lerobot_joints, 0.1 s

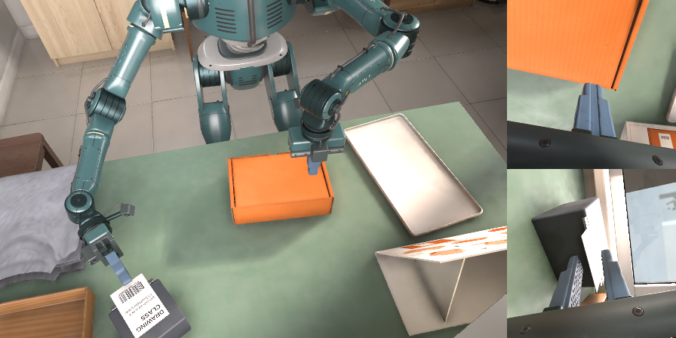R joints 37 39 -22 53 119 -37 9, 686 -380 819, 86 46 -21, 18 11 98, 24. L joints 91 16 -86 71 89 -94 50, 541 63 900, 0 0 -100, 9 100 0, 0. Torso joints 307. Base. Camera 1078 -139 1617, -62 8 -78, 18 98 -5
{"right_j1.pos": 37.2, "right_j2.pos": 38.8, "right_j3.pos": -21.6, "right_j4.pos": 53.2, "right_j5.pos": 118.8, "right_j6.pos": -36.8, "right_j7.pos": 8.8, "right_grip.pos": 22, "left_j1.pos": 90.5, "left_j2.pos": 16.3, "left_j3.pos": -85.8, "left_j4.pos": 71.4, "left_j5.pos": 89.0, "left_j6.pos": -94.4, "left_j7.pos": 50.0, "left_grip.pos": 0, "t1.pos": 306.6, "forward.pos": 0.0, "left.pos": 0.0, "turn_left.pos": 0.0}

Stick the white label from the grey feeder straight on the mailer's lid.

{"right_j1.pos": 38.7, "right_j2.pos": 37.6, "right_j3.pos": -21.9, "right_j4.pos": 51.1, "right_j5.pos": 118.4, "right_j6.pos": -37.0, "right_j7.pos": 8.2, "right_grip.pos": 22, "left_j1.pos": 90.5, "left_j2.pos": 16.3, "left_j3.pos": -85.8, "left_j4.pos": 71.4, "left_j5.pos": 89.1, "left_j6.pos": -94.4, "left_j7.pos": 50.1, "left_grip.pos": 0, "t1.pos": 306.6, "forward.pos": -0.2, "left.pos": -0.1, "turn_left.pos": 0.0}
